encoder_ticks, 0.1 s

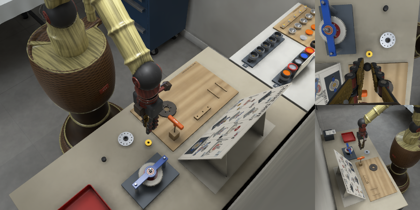R joints 13 11 31 89 0 49 86, 583 -122 171, -1 1 -100, -99 15 1, 17. Torso joints 248. Base. Camera 908 -507 1039, -34 45 -83, 79 61 1
2192,2174,2396,3061,2052,2611,3022,17,248,0,0,2048

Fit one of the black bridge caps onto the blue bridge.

2217,2241,2372,2985,2043,2638,2998,0,248,0,0,2048
